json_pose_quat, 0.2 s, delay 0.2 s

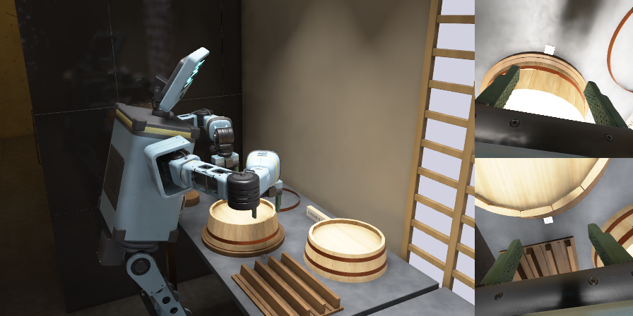R 330 -344 173, 1 2 -100, 100 1 1, 89. L 327 2 175, 0 -1 -100, 100 1 0, 89. Base. Camera -416 -1623 884, 42 85 -32, 89 -45 -1
{"right": {"position": [0.330, -0.344, 0.173], "rotation": [0.004, -0.704, -0.710, -0.009], "gripper": 0.089}, "left": {"position": [0.327, 0.002, 0.175], "rotation": [0.006, 0.705, 0.709, -0.004], "gripper": 0.089}, "base": [0.000, 0.000, 0.000]}

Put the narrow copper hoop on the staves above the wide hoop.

{"right": {"position": [0.416, -0.264, 0.177], "rotation": [0.004, -0.704, -0.711, -0.007]}, "left": {"position": [0.413, 0.073, 0.177], "rotation": [0.003, 0.705, 0.709, -0.005]}}
